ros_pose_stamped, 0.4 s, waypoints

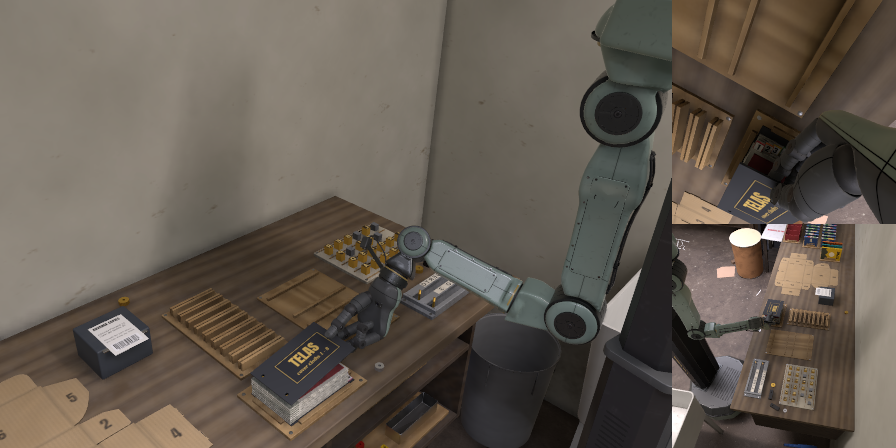R 379 342 87, -6 98 -16, -3 -17 -99, 0, tips 19 47 148, 31 63 150, 8 65 149, -14 52 67. Base. Camera -426 928 899, 71 -51 -48, -57 -82 3
pose: {position: {x: 0.3788, y: 0.3418, z: 0.0867}, orientation: {x: -0.763, y: -0.008, z: 0.034, w: 0.646}}
gripper: {position: 0.0000}
thumb: {thumb_x: 0.0190, thumb_y: 0.0470, thumb_z: 0.1484}
index: {index_x: 0.0311, index_y: 0.0629, index_z: 0.1501}
middle: {middle_x: 0.0077, middle_y: 0.0647, middle_z: 0.1493}
ring: {ring_x: -0.0135, ring_y: 0.0522, ring_z: 0.0675}
base: {forward: 0.0000, left: 0.0000, turn_left: 0.000}

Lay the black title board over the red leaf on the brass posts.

pose: {position: {x: 0.3789, y: 0.3417, z: 0.0839}, orientation: {x: -0.768, y: -0.009, z: 0.033, w: 0.640}}
thumb: {thumb_x: 0.0229, thumb_y: 0.0660, thumb_z: 0.1414}
index: {index_x: 0.0285, index_y: 0.0538, index_z: 0.1464}
middle: {middle_x: 0.0071, middle_y: 0.0573, middle_z: 0.1453}
ring: {ring_x: -0.0135, ring_y: 0.0523, ring_z: 0.0675}
